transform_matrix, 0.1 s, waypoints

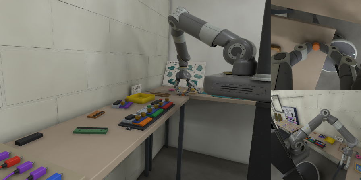R 495 -353 827, -3 -1 -100, -93 -37 3, 16, tips 0 -21 176, 30 124 157, 0 19 178, -30 125 157. Base. Camera -129 963 1085, 64 -75 -17, -76 -65 1
matrix: 0.366 -0.930 -0.030 0.495 -0.931 -0.366 -0.014 -0.353 0.002 0.033 -0.999 0.827; gripper: 0.016; thumb: 0.000 -0.021 0.176; index: 0.030 0.124 0.157; middle: 0.000 0.019 0.178; ring: -0.030 0.125 0.157
base: 0.000 0.000 0.000

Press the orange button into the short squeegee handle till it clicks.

matrix: 0.374 -0.927 -0.029 0.495 -0.928 -0.373 -0.015 -0.352 0.003 0.033 -0.999 0.828; gripper: 0.014; index: 0.030 0.125 0.157; middle: 0.000 0.018 0.178
